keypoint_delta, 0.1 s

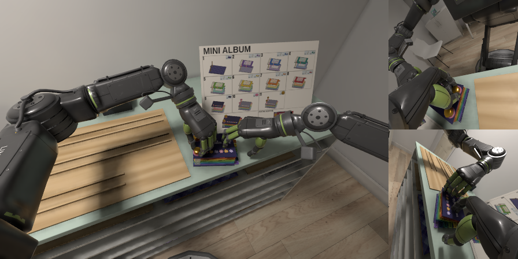R 138 420 328, -25 96 10, -92 -27 27, 67, tips 15 6 124, 23 88 125, 7 88 125, -10 40 66, -21 39 59. L 9 407 319, 0 100 -2, -72 2 69, 9, tips 18 -36 123, 21 -66 126, 4 -55 124, -13 -56 122, -27 -58 110. Base. Head 6 46. Camera 1270, 0 72 70, 100 0 0

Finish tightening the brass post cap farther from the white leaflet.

R497518501499495494525512487t500500500i500500500m499486502r500500500l500500500 L502501499506499494492500505t497475488i499523491m501502499r500499500l500500500 B500500500
